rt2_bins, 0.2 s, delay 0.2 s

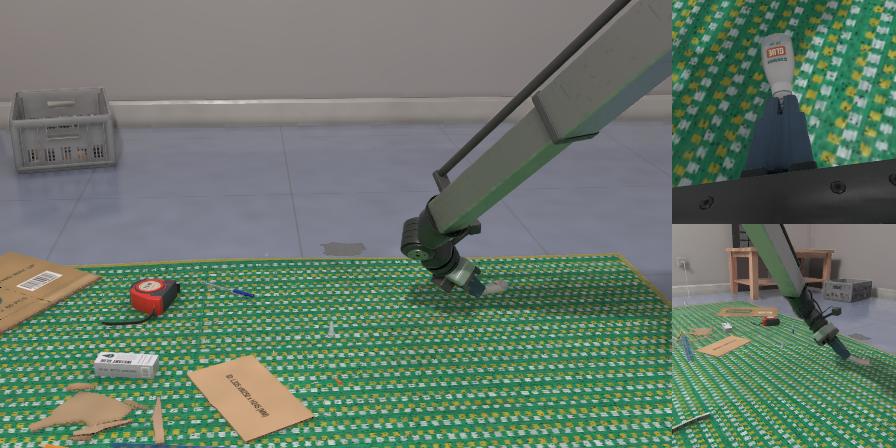R 867 168 67, 33 -66 -68, -89 -46 0, 2. Camera -558 672 806, 92 -14 -38, -14 -99 2

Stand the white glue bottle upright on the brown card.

0 117 151 143 145 140 133 245
